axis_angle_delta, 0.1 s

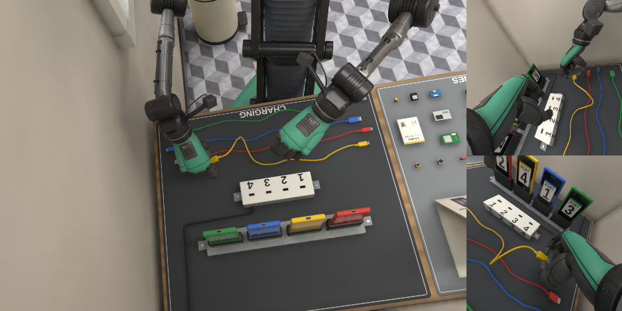R 447 -181 76, -19 16 -97, 92 38 -11, 4, tips 17 33 106, 19 60 108, 7 45 63, -10 43 56, -22 42 51. L 431 0 185, -1 -28 -96, -76 62 -17, 13, tips 15 -27 125, 15 -66 126, 6 -44 74, -10 -40 66, -22 -39 59. Base. Camera 771 2 1021, -34 -13 -93, -10 99 -10

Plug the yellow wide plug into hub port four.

right position: -0.7 2.6 1.1; rotation: 0.80 0.55 0.25 10.0; gripper: 0.0; thumb: 0.1 0.8 -0.4; index: 0.1 -0.9 -0.5; middle: 0.0 -0.1 0.1; ring: 0.0 0.1 0.0; little: 0.0 0.0 0.1
left position: 0.0 -0.7 0.0; rotation: -0.48 0.49 -0.73 2.1; gripper: 1.3; thumb: 0.0 0.0 -0.1; index: 0.0 0.0 0.0; middle: 0.0 0.0 0.0; ring: 0.0 0.0 0.0; little: 0.0 0.0 0.0
